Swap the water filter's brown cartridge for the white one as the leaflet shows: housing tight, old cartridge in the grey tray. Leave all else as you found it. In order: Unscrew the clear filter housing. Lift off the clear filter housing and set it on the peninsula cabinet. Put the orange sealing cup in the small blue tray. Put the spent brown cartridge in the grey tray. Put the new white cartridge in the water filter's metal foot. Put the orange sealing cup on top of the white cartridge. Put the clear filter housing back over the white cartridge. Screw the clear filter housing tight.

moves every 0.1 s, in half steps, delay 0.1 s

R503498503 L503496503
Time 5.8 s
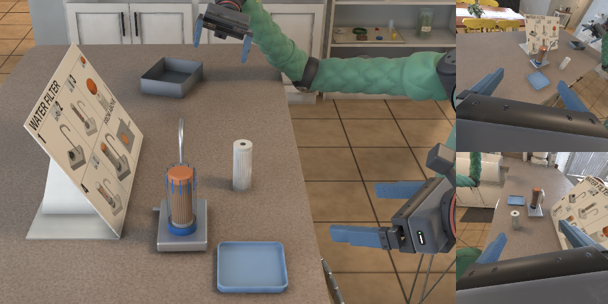C532 R496635584490541409406467495110e566698700 L547621410428540557562499579110e642711365

Re502490507 L503496503
R502498501e509468522
R501496503e514452532
Re518450535
Re518450534
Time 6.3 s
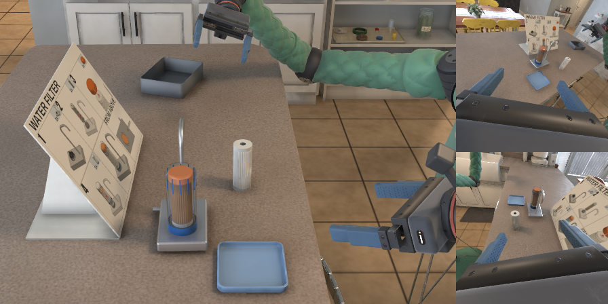C532 R496635584490541409406467495110e569692704 L547621410428540557562499579110e642711365

Re514456526
hold
hold
hold
hold
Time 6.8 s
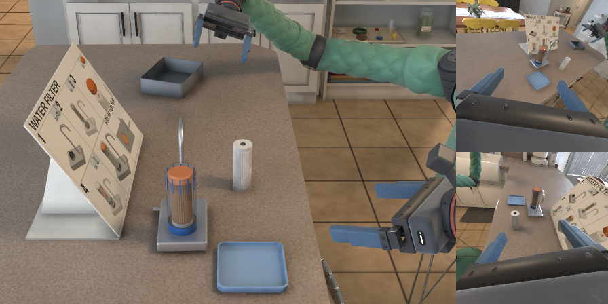C532 R496635584490541409406467495110e573683710 L547621410428540557562499578110e642711365

hold
R500500481506506500466 L476504509497490495462
R493502458515514499500 L444512515497480491500
R486502434523522495500 L415518522496470486500
R485502425525524494500 L403520524494466485500
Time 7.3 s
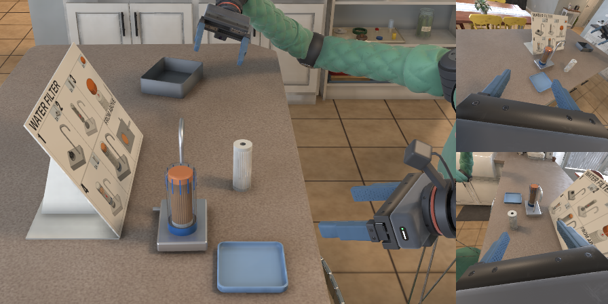C532 R495636578485548413405468499087e570680709 L539623412425544550555497584074e644706363

R489500437522522497500 L422516520496470488500
R494498456516516497500 L446512516496478492500
R498496470512512496500 L459508514498482493500e508430484
R496496469511512497500 L462506513498484493500
R496498469511512497500 L461508510497486495500
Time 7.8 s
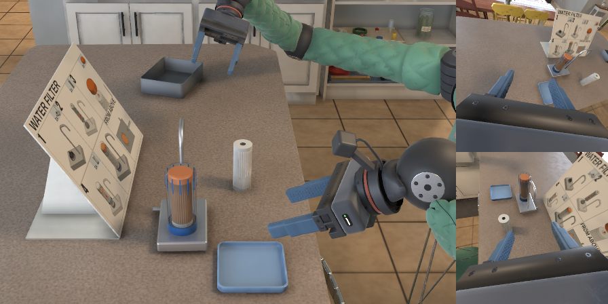C532 R492636564475562425404472509076e558670699 L522628417421553532535495594072e648683355

R494500466509512497500 L461510508497486495500e466472499
R494498466510510495500 L461508508498484493500e434508509
R495498465512510496500e468470458 L460508512498484493500e416524516
R497496465512512496500e467466461 L460506512497484495500e420524519
R497496465512512496500 L459506514497484495500e419522521
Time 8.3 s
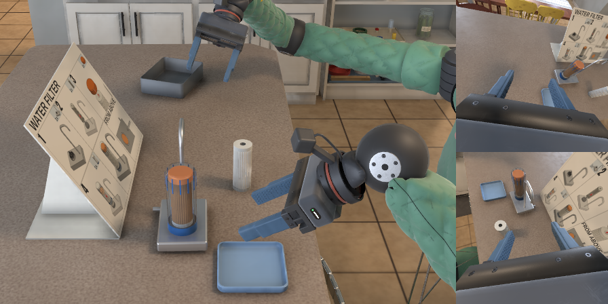C532 R490637554471570435405474516076e550663691 L511631419421558520521496598072e639676355

R495496452515516492500 L446510518497480491500e394526532
R491496434521522488500 L423516523496472486500e361526548
R486498415524528485500 L412520523494468485500
R487500407527530484500 L416520523494468485500
R491498402525530481500 L437514519496474488500
